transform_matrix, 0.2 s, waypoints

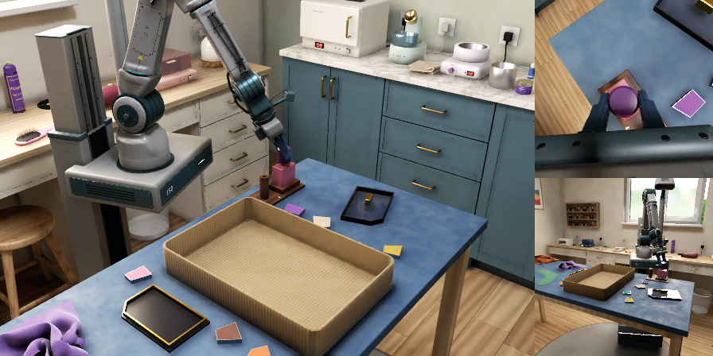R 429 118 122, 34 28 -90, 64 -77 0, 37. Base. Camera 884 -1238 783, -31 83 -46, 94 35 -1
matrix: 0.692 0.636 0.341 0.429 0.571 -0.771 0.282 0.118 0.443 0.000 -0.897 0.122; gripper: 0.037
base: 0.000 0.000 0.000

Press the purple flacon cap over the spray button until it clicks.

matrix: 0.692 0.636 0.341 0.428 0.572 -0.771 0.280 0.118 0.441 0.001 -0.898 0.123; gripper: 0.027
